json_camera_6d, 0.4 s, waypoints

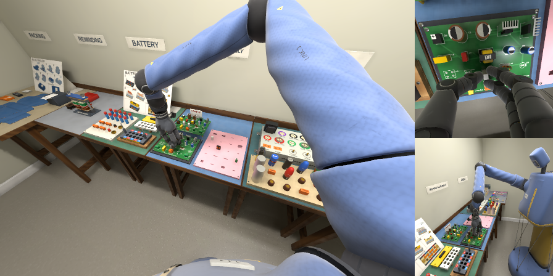R -199 29 776, 8 74 66, 86 28 -42, 2, tips 0 -12 177, 15 14 178, -15 10 178. Base. Head -7 43. Camera 1424, 0 -73 -69
{"arm": {"position": [-0.199, 0.029, 0.776], "rotation": [0.504, -0.604, 0.617, 0.860, 0.283, -0.425], "gripper": 0.002, "thumb": [0.000, -0.012, 0.177], "index": [0.015, 0.014, 0.178], "middle": [-0.015, 0.010, 0.178]}, "base": [0.000, 0.000, 0.000], "head": [-0.125, 0.750]}

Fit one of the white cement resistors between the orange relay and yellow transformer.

{"arm": {"position": [-0.200, 0.031, 0.778], "rotation": [0.503, -0.605, 0.617, 0.861, 0.283, -0.424], "gripper": 0.000, "thumb": [0.000, -0.009, 0.176], "index": [0.015, 0.011, 0.177], "middle": [-0.015, 0.010, 0.178]}, "base": [0.000, 0.000, 0.000], "head": [-0.123, 0.750]}
